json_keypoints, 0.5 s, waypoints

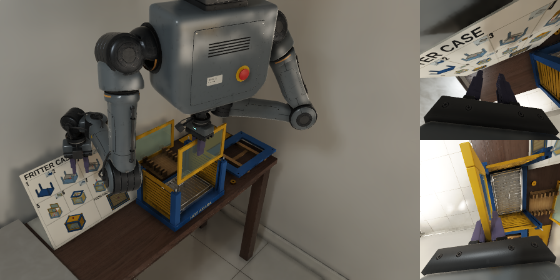R 114 -69 325, 0 0 -100, 97 25 0, 12. L 310 310 249, 0 0 -100, -34 -94 0, 32. Base. Camera -856 624 1195, 65 -50 -57, -57 -82 7
{"right": {"points": [114.1, -68.9, 445.0, 98.5, -73.0, 325.0, 129.7, -65.1, 325.0]}, "left": {"points": [310.0, 309.7, 368.9, 301.0, 285.4, 248.9, 318.9, 334.5, 248.9]}, "base": [0.0, 0.0, 0.000]}

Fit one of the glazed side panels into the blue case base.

{"right": {"points": [116.0, -71.4, 310.0, 102.5, -75.1, 190.0, 129.4, -67.8, 190.0]}, "left": {"points": [310.2, 309.5, 368.9, 301.1, 285.2, 248.9, 319.0, 334.3, 249.0]}}
